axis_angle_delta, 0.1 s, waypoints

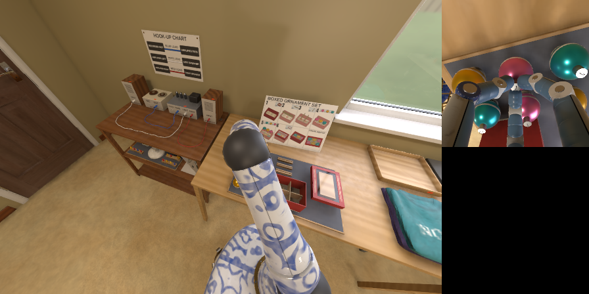R 476 231 80, -1 1 -100, 71 -70 -2, 7, tips 0 -11 146, 10 6 146, -11 6 146. Base. Camera 13 179 760, 61 24 -75, 36 -93 0

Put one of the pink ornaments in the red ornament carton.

position: 0.0 0.0 1.5; rotation: -0.16 0.38 -0.91 0.9; gripper: 0.0; thumb: 0.0 0.7 -0.3; index: -0.9 -0.5 -0.4; middle: 0.8 -0.5 -0.4
base: 0.0 0.0 0.0
